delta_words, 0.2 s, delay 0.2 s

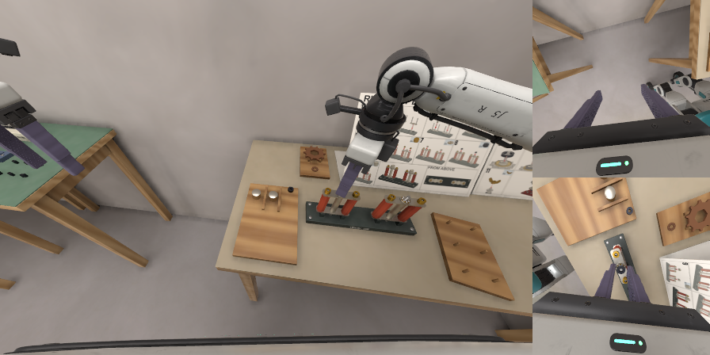R 199 353 282, 0 100 1, 59 -1 81, 27. L -459 269 277, 0 100 0, 98 0 -20, 92. Base. Head -1 48. Camera 497, 0 75 67, 100 0 0

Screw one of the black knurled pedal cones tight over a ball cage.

R right 0 close 26
